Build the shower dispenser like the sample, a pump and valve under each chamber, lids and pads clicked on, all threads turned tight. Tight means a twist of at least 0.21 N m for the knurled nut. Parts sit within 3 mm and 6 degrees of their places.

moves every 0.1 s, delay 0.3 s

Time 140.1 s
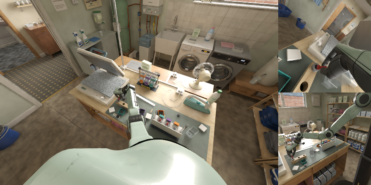C551 R447711403492599510411488544000t519544648i522567650m508553576r487550568e496644305

R500493499
R500493500
R500495500t506522492m500501499r500501500
R500497500
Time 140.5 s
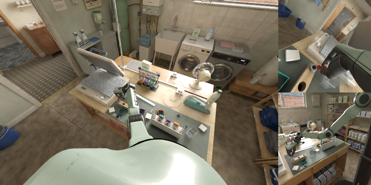C551 R447708404492599510411488544000t519544648i522567650m508553576r487551567e496644305

hold
hold
R498500498504501496500
R496501496508501492500
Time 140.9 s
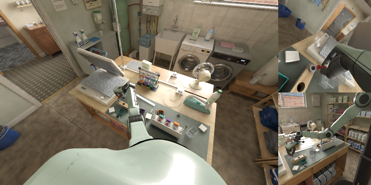C551 R447707404492599510411488544000t519543648i522567650m508554575r487551567e496645305

R495502493512501490500
R493502492514501487500
R492504491517502484500
R492504491519502483500
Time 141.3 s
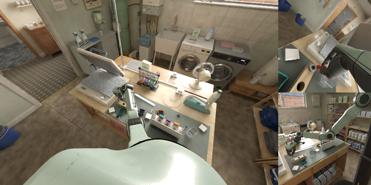C551 R446707403500598518411492544000t519543648i522567650m508554575r487551567e495647301

R492505491519502483500
R493505492517502484500
R494505493515501486500
R495505494512501488500
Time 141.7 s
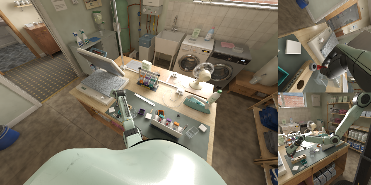C551 R444709400525586545411502546000t519543648i522567650m508554575r487551567e490657284

R496505496509501491500
R497505497506501494500
R499503499503500497500
hold
